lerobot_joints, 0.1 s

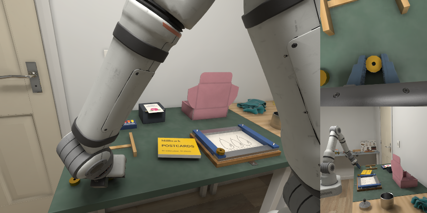R joints -55 24 126 -65 41 -48, 425 288 18, 57 -23 -79, -37 -93 0, 25. Torso joints 377. Camera 28 327 376, 84 -41 -35, -43 -90 4
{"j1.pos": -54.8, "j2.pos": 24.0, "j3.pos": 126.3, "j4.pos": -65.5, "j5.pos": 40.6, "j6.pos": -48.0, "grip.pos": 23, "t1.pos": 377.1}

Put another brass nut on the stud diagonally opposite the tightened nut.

{"j1.pos": -53.9, "j2.pos": 20.9, "j3.pos": 126.4, "j4.pos": -62.4, "j5.pos": 42.1, "j6.pos": -51.9, "grip.pos": 0, "t1.pos": 377.2}
